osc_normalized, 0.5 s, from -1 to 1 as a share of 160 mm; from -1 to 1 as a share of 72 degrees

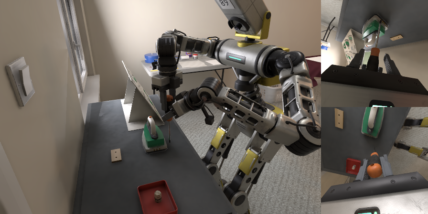R 482 80 243, 0 0 -100, -93 -36 0, 32. L 477 91 206, 27 -71 -65, 93 36 0, 57. Base. Camera 783 717 574, -35 -83 -43, -91 41 -4

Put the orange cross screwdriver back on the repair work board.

[0.000, 0.000, 0.000, 0.000, 0.000, 0.000, 0.99, 0.008, -0.027, -0.016, 0.004, 0.001, -0.002, 0.69, 0.000, 0.000, 0.000]
